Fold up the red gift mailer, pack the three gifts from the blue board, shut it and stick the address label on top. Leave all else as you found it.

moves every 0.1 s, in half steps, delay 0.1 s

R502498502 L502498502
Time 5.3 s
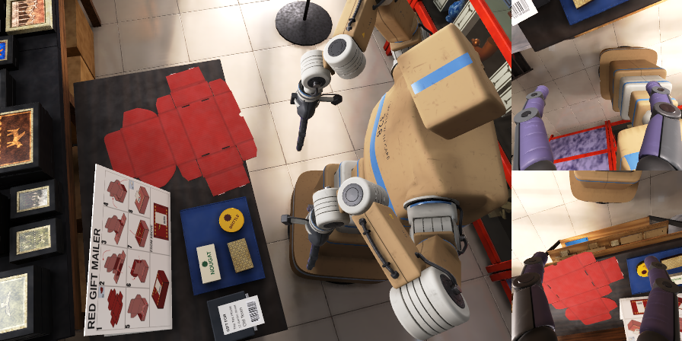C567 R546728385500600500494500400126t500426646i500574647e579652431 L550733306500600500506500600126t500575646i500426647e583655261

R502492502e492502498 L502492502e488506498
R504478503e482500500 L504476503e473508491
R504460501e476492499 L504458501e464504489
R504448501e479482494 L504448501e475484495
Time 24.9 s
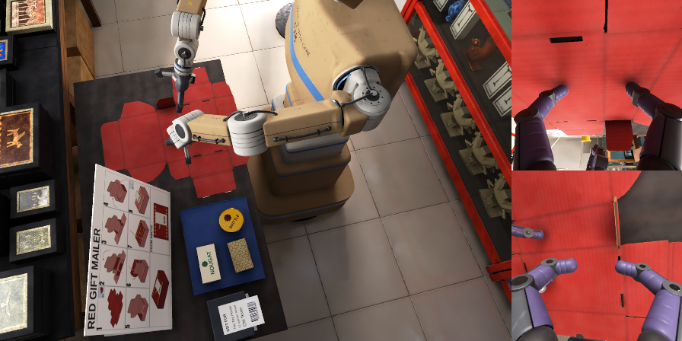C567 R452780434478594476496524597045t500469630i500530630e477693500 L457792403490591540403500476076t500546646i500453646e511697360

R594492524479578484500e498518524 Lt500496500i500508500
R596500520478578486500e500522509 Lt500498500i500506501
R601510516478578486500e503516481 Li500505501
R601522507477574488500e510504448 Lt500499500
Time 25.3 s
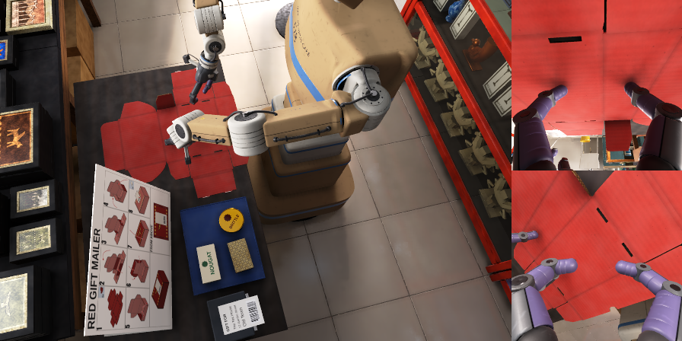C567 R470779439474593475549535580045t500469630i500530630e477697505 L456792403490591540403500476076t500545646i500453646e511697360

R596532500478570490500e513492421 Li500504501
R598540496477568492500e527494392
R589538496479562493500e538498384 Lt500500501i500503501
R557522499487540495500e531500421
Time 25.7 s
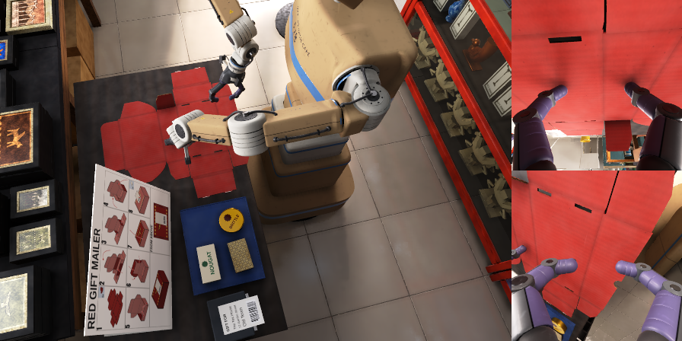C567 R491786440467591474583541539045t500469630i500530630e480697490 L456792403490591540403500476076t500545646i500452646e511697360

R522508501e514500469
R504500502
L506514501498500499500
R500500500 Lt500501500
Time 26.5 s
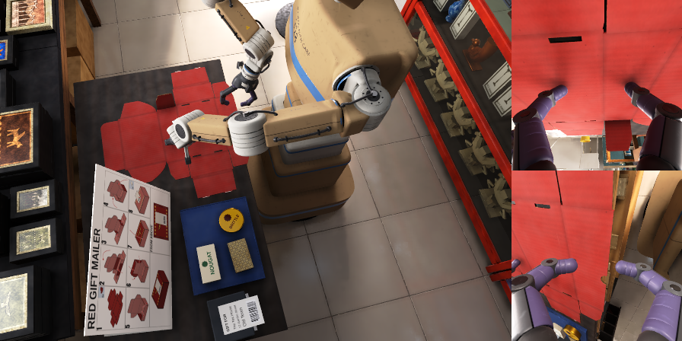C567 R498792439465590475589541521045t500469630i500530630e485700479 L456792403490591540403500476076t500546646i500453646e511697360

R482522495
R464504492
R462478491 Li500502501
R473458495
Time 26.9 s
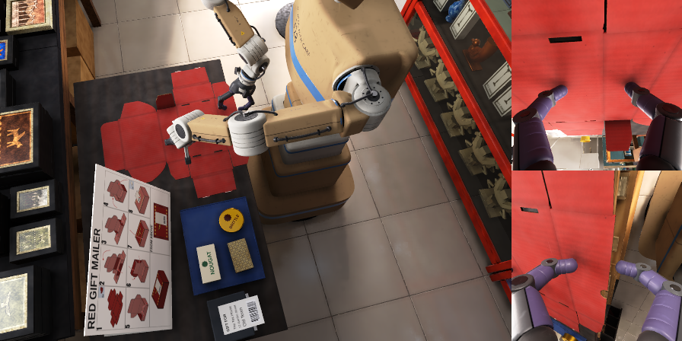C567 R494798438465590475589540520045t500469630i500530630e484703483 L456792403490591540403500476076t500546646i500453646e511697360

R481446494
R480444496i500498500
R471444491502500496500i500495499
R461450488502500492500i500493498
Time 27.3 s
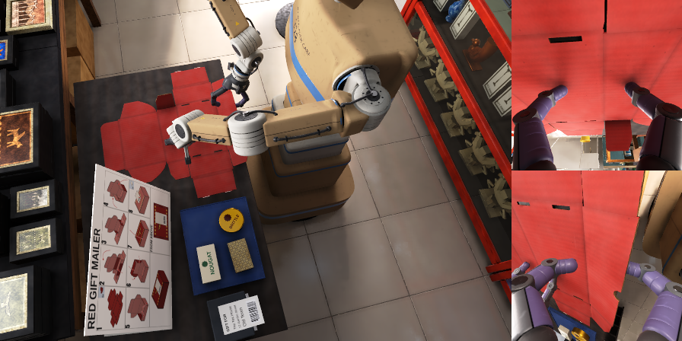C567 R489789437465590475589540520051t500469630i500536632e481696486 L456792404490591540403500476076t500546646i500453646e511697360

R450460487504500484500i500491498
R441472486504500480500i500490497
R436484484505498478500i500490497e491480529
R437496482505498478500i500490497
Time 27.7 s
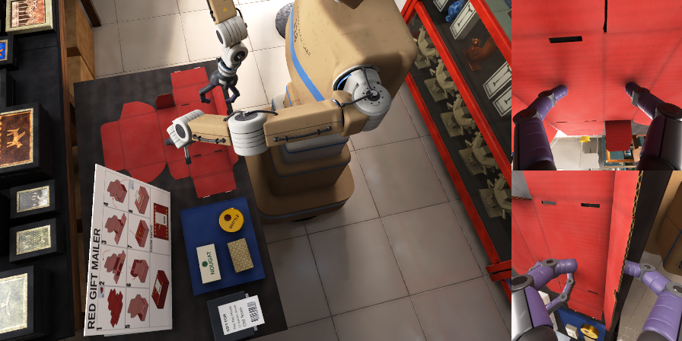C567 R481781435474594477593531522049t500469630i500535631e479689492 L456792404490591540403500476076t500546646i500453646e511697360

R442510485504498480500i500491498
R449518486502500483500
R458526489503500490500i500492498
R473522492
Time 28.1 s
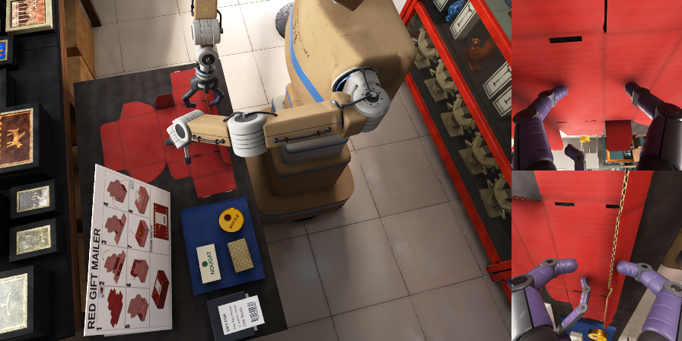C567 R469783431488597480596516524046t500469630i500531630e479690493 L456792404490591540403500476076t500546646i500453646e511698359

R504498502499500502500i500493499
R531474510498500508500i500494500
R553468515496502512500
R561476517496502512500
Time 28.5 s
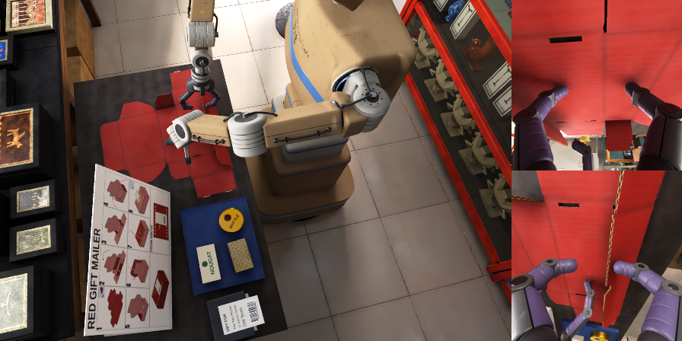C567 R469784431488597481596516524042t500469630i500527629e479690493 L456792404490591540403500476076t500546646i500453646e511698359

R561486517496502512500i500499500
R555490516497500510500i500501501
R542470511502500501500i500502501
R526450507505500491500i500504501
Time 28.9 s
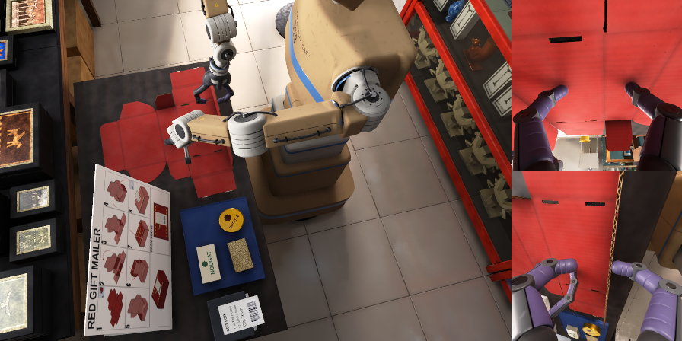C567 R480780434480595478594525522040t500469630i500526630e478688494 L456792404490591540403500476076t500546646i500453646e511698359

R512458502i500504500
Ri500504500
hold
hold
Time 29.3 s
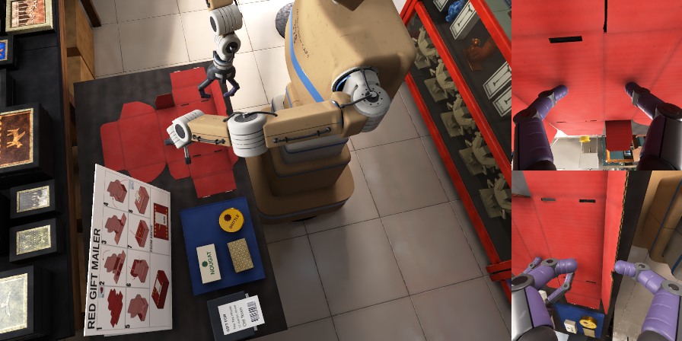C567 R483773435484597480595521523044t500469630i500530630e479683495 L456792404490591540403500476076t500546646i500453646e511698359

hold
hold
R514498533494534494500t500507500i500495500
R525500563487568491500
R531500581482586488500
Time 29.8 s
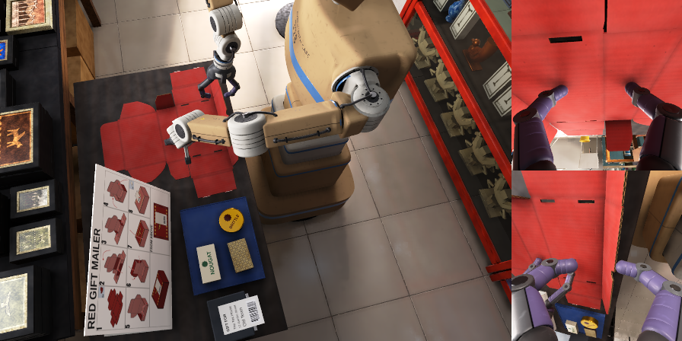C567 R484773437484597480597520515044t500470630i500530630e478684496 L456792404490591540403500476076t500546646i500453646e511698359

R529502577482584488500t500503500i500495500e492502548
R528510574481584490500t500501499i500495498e497486530
R526524569480584491500t500501500i500497500
R516556543478570502500t500502499i500494498
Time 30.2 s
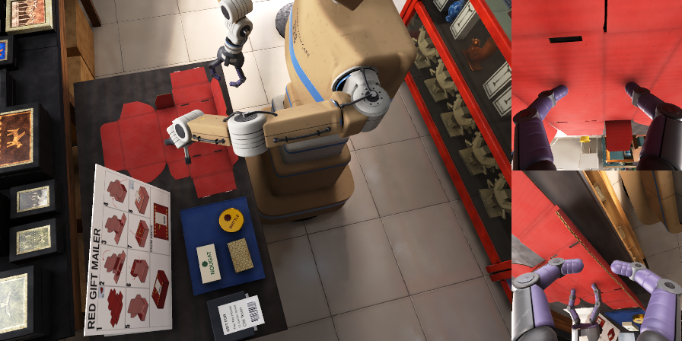C567 R490775453478595478589510455031t500476630i500524630e477684506 L456792404490591540403500476076t500546646i500453646e511698359

R502586517478552511500t500498501i500501501
R480588496484530512500t500503499i500494498
R458570489494510511500t500499501i500502502
R453534490506484510500i500502501
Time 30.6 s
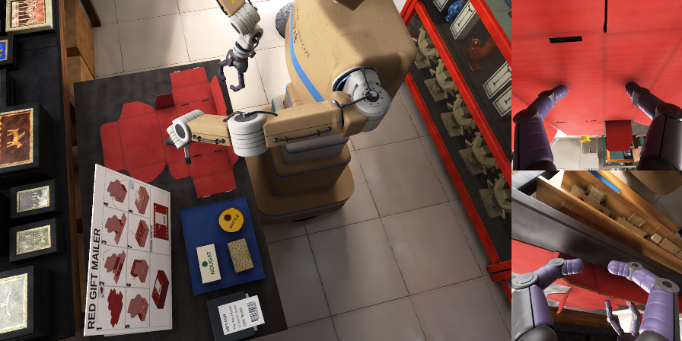C567 R490789458466591475565504424028t500476630i500521629e477699504 L456792404490591540403500476076t500546646i500453646e511698359

R456502492517460511500
R461486488525438513500
R466484484530426516500
R473486479533416515500
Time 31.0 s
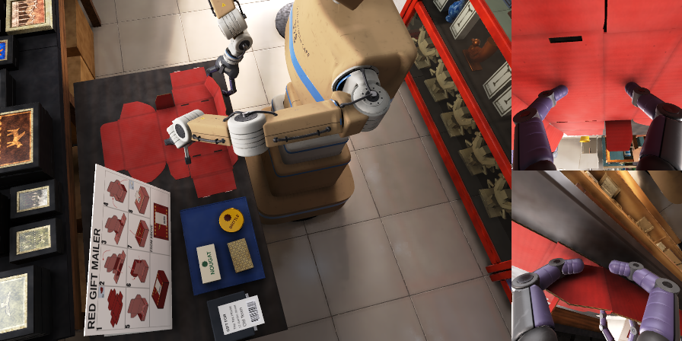C567 R481793456465590476580516442029t500476630i500523630e477700510 L456792404490591540403500476076t500546646i500453646e511698359

R485490474532416513500
R495494468532414517500
R506496464528416520500e503476452
R511498463526422519500e505482448
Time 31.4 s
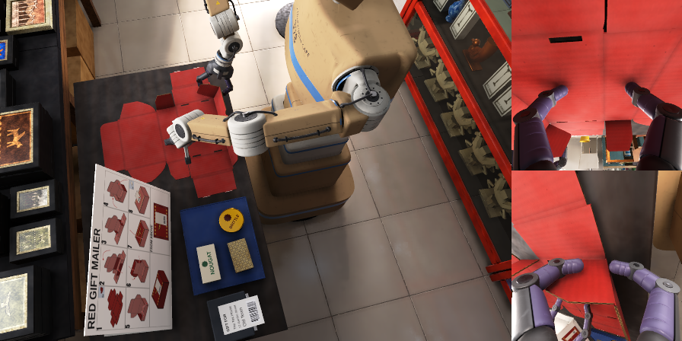C567 R477791451469592477595532501030t500476630i500523630e476695507 L456792404490591540403500476076t500546646i500453646e511697359

R513500464523432517500t500501500e508490452
R513500468523430517500e510490456
R516500475525424521500e508484456
R515498481527422521500e508482459
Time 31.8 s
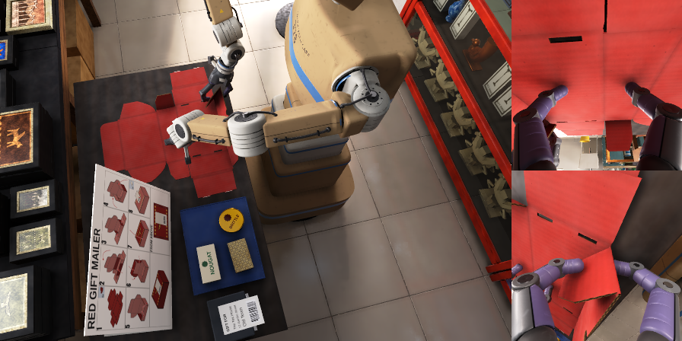C567 R479791444470592477575538554030t500476630i500523630e478691496 L456792404490591540403500476076t500546646i500453646e511698359

R517494486524430518500e512482465
R515476497507480504500e504476488
R517452507490530490500i500499500
R521430516492536482500
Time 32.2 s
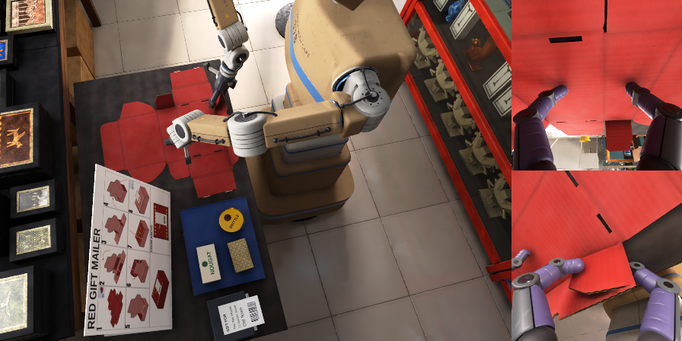C567 R482790441469592477543535583030t500477630i500524631e480687490 L456792404490591540403500476076t500546646i500453646e511698359

R523420517500516479500
R517444511503502486500
hold
R501496503
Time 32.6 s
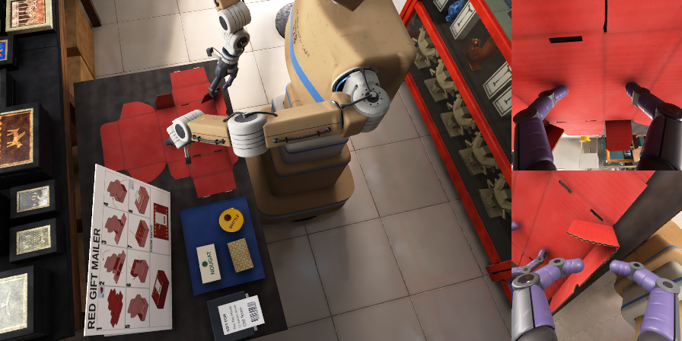C567 R486777444477595478559532574030t500477630i500523631e480677495 L456792404490591540403500476076t500546646i500453646e511698359

hold
hold
R496498503500496500500t500499500i500501500
R464492519506476501500t500492500i500508500
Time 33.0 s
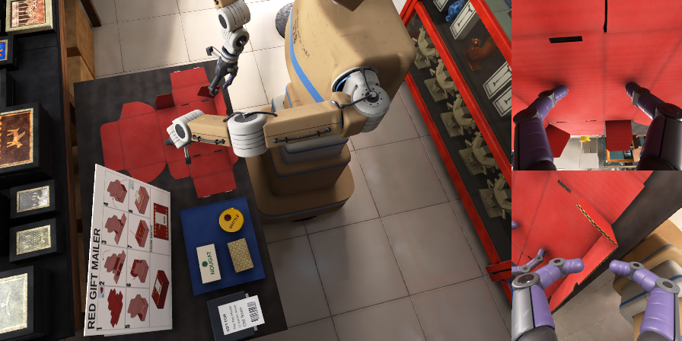C567 R486776444478595479559531575030t500477630i500523631e480677496 L456792404490591540403500476076t500546646i500453646e511698359

R429484539511452501500
R406482552511438501500
R407486554510436503500e500484580
R414502558509438505500e500506568
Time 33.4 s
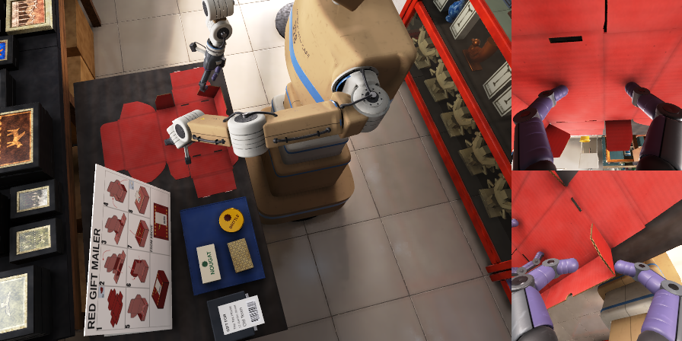C567 R473774451483596479536526590044t500469630i500530631e478675509 L456792404490591540403500476076t500546646i500453646e511698359

R425520564508440507500e498524563
R441544571507448508500e496548557
R456558574506456510500e498562558
R465566572504462509500e500570555
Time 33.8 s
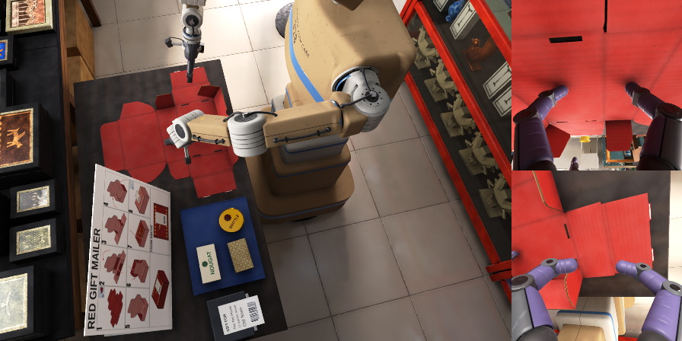C567 R457778464489597478495522598046t500469630i500531631e478679522 L456792404490591540403500476076t500546646i500453646e511697359

R469566570504464509500e506566549
R481542544503476506500e506544531
hold
R501498498
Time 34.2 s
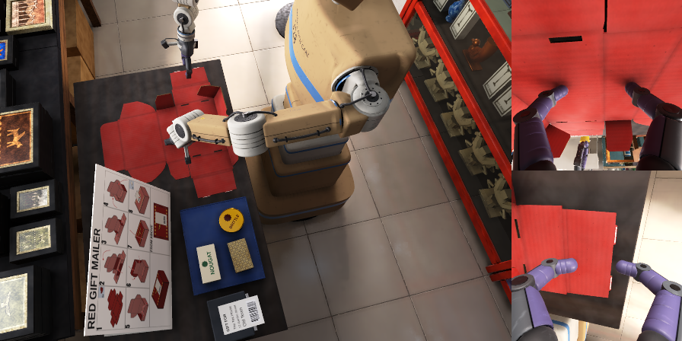C567 R451791477489597478472518594046t500469630i500531631e479691532 L456792404490591540403500476076t500546646i500453646e511698359

hold
hold
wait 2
R504498497
hold
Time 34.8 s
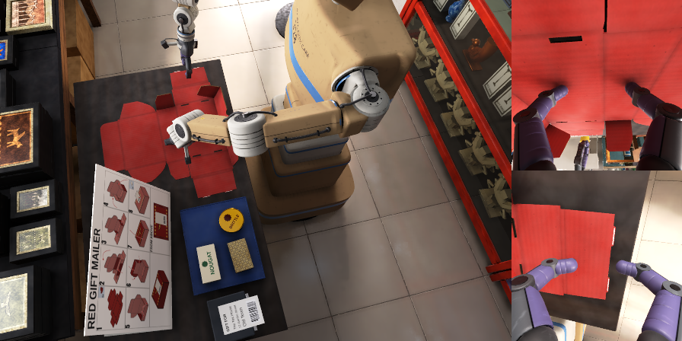C567 R451791477489597478471518594046t500469630i500531631e479691532 L456792404490591540403500476076t500546646i500453646e511698359

hold
hold
R504512497
R506526494502502501500
